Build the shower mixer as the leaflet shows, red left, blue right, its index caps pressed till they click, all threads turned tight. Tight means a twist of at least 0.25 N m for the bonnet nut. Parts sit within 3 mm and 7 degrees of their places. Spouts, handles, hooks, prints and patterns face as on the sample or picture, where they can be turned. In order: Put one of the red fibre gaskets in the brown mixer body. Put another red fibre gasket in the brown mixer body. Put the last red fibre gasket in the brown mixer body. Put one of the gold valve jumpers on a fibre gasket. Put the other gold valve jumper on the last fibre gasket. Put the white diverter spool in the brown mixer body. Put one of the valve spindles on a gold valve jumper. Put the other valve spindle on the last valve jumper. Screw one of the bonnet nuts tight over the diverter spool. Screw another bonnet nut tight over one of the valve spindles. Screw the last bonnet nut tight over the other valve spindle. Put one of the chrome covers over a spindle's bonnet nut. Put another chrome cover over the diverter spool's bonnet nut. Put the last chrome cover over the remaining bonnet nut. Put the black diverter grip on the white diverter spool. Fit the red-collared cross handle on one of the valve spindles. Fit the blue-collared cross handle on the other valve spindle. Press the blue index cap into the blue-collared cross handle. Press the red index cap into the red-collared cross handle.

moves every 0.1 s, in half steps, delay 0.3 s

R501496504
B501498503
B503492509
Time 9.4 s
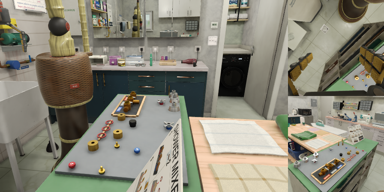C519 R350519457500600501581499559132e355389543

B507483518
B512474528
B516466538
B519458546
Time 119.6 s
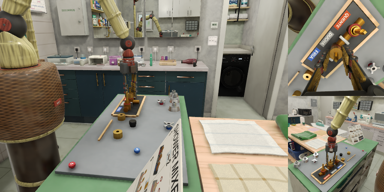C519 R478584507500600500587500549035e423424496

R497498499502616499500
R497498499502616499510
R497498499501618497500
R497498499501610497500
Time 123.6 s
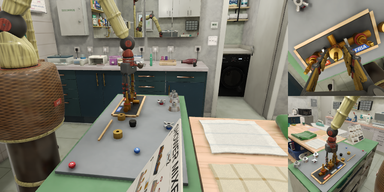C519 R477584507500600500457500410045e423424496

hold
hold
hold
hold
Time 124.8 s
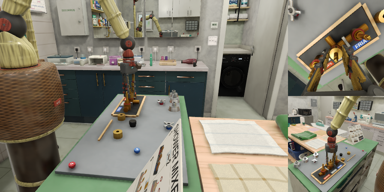C519 R477584507499600499425499434036e423425496

R496498498501618497500
R496498498501618497500
R496498498501616497500
R496496498501616497500
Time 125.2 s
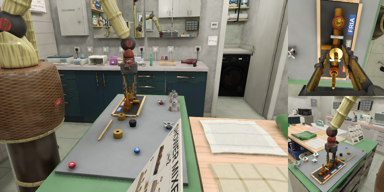C519 R478584507499600499401499512036e423425496

R496496498501618497500
R496496498500618496500
R496496498499618498500
R496496498499616498500
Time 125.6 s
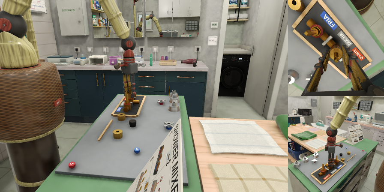C519 R478584507499600500442499582036e423425496

R495496499499616498500
R495496499499618498500
R496496500500618500500
R496496500500618500500
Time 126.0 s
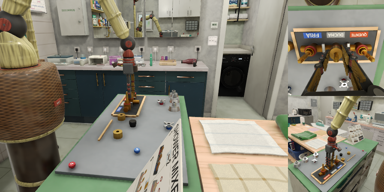C519 R478584507500600500522500598036e423425496

R496496500500616500500
R496496500500616500500
R497496499502618499500
R497496499502618499500
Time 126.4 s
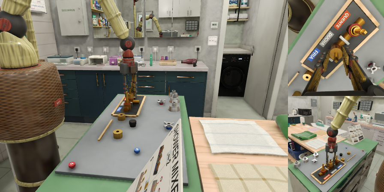C519 R477584507500600500587500549036e423425496

R497496499502618499500
R497496499502616499510
R497496499502616499500
R497496499502610499500
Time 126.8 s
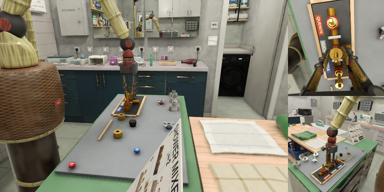C519 R477584507500600499595500468036e423425496

R497496499502572499500
hold
R499498498500504500500
Re515500505
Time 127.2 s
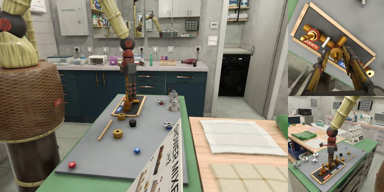C519 R477584507500600500545500410044e422425496

hold
R497496499
hold
hold
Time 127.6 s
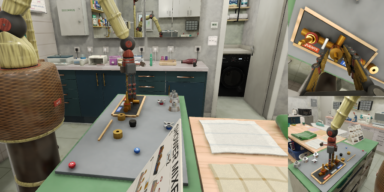C519 R477584507500600500540500408046e423425496

hold
R497496499500454500500
R497496499500408500500
R498496497500384500500
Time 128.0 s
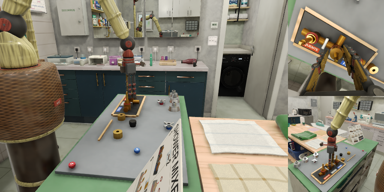C519 R477584507500600500540500408046e423425496

R498498497500382500500
R496498498500382500500
R497496499500384500500
R497496499500384500500
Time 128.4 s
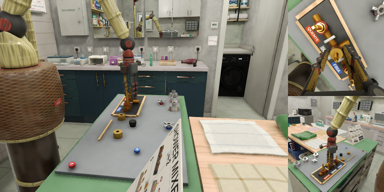C519 R477584507500600500586500449046e423424496

R499496498500382500500
R496496498500382500500
R498496497500384500500
R498496497500384500500
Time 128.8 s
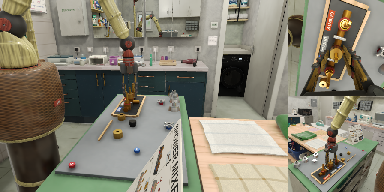C519 R477584507500600500596500529046e423425496

R499496498499382498500
R497496499499382498500
R497496499498382501500
R497496499498384501500
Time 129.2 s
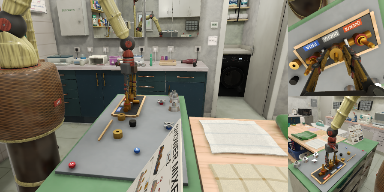C519 R477584507500600500542500591046e423425496

R499498498500384500500
R498498497500382500500
R498496497500382500500
R497496499500382500500
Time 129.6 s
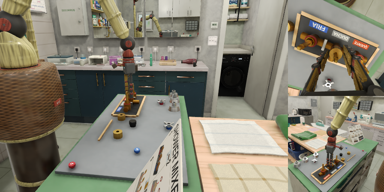C519 R477584507500600500461500592046e423425496

R497496499499384498500
R497496499499384498500
R497496499500382500500
R497496499498382501500
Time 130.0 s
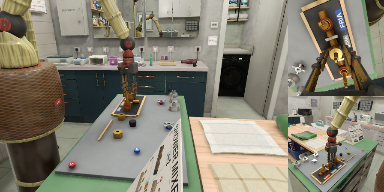C519 R477584507500600500406500533046e423425496

R499498498500384500500
R499496498500384500500
R496496498500382500482
R497496499499382498500
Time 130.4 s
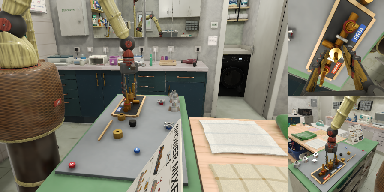C519 R477584507500600500412500452046e423425496

R497498499499390498500
R497496499500430500500
R496496498500472500500
hold
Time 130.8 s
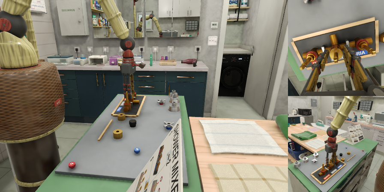C519 R477584507500600500476500403044e423425496

hold
hold
hold
hold
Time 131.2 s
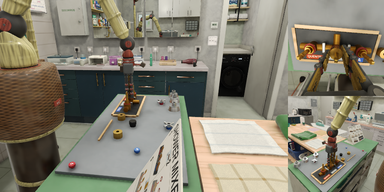C519 R477584507500600500498500400036e423425496

R497496499500500500490
R496496498
hold
hold
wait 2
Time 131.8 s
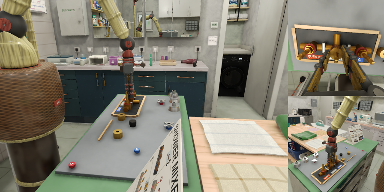C519 R477584507500600500498500400035e423425496

hold
R496496498500546500500
R496496498500592500500
R496496498502616499500
R496496498502618499500
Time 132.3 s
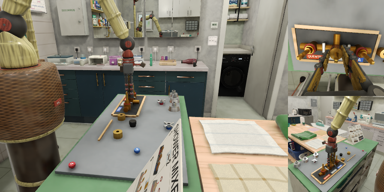C519 R477584507500600500495500400035e423424496

R496496498502618499500
R496496498502618499500
R496496498502618499500
R496496498502618499500
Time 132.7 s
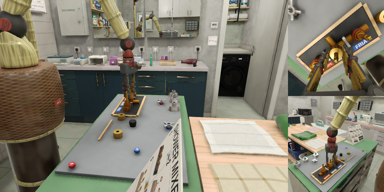C519 R477584507500600499425499434035e423425496

R495496499502620499500
R496496500502622499500
R496496498500622500500
R496496498503622501500
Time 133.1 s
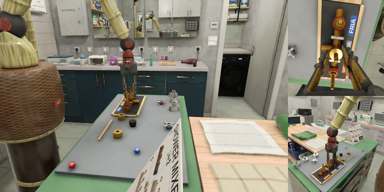C519 R477584506500600500400500508037e423425496

R497496499501622497500
R497496499501614497500
R500496500500574500500
R497496499501534502500
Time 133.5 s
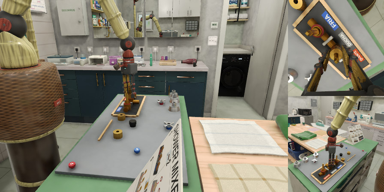C519 R477584507500600501439499579036e423425496

R496496498500510500500
hold
hold
R497496499500502500510
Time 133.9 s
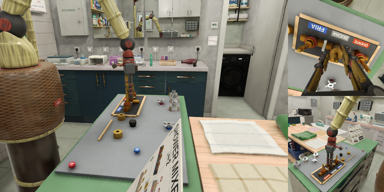C519 R477584507500600500477500597035e423425496

hold
hold
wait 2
R497496499500502500500
hold
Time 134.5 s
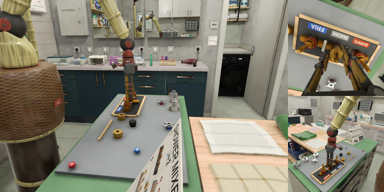C519 R477584507500600500478500597035e423425496

hold
R498484497
R498466497
R497438495500496500500
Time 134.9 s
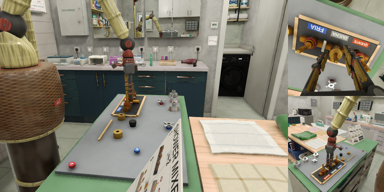C519 R477584507500600500479500598045e423425496

R493418488500492500500
R492416474500480500500
R491432461500468500507
R490456455500462500500
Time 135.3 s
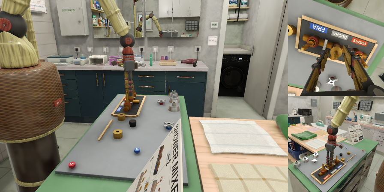C519 R477578506500600500478500598045e420421495

R492474454498462501500
R490488455498462501500
R490494455498460501500
R487500454500460500500
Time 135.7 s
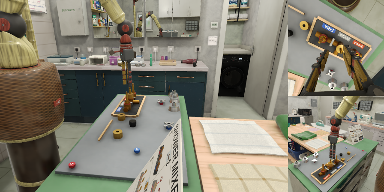C519 R476564500501600500459500591045e412411490

R489504453500462500500
R489506453500462500500
R490510455498462501500
R488512456497462499500
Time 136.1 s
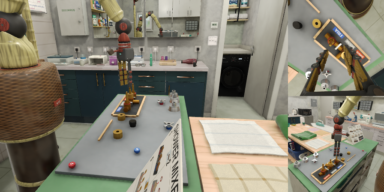C519 R474564491500600500435500576050e410410486

R489514458499462498500
R489514458500462500500
R489516458500464500500
R492518458500466500500
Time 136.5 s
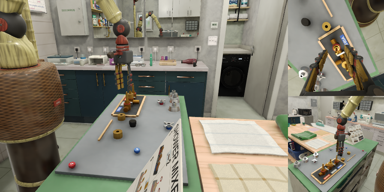C519 R473566482500600500417500556052e411411481

R490520459499466498500
R491524461497468499500
R490528462498468501500
R491534464500470500500
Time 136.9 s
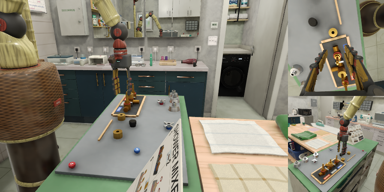C519 R471570473500600501405500532052e413413477

R492540466499472498500
R493548472499476498500
R494550478500482500500
R495542487500490500500
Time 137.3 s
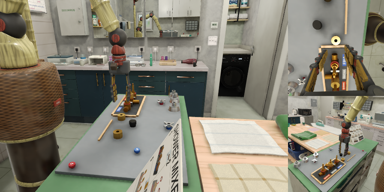C519 R470576466500600500400500510052e416417472

R497526495
R497510499
hold
hold
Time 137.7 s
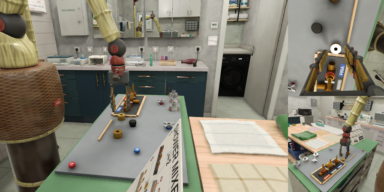C519 R469587461500600500400500496052e421424469

hold
hold
hold
hold
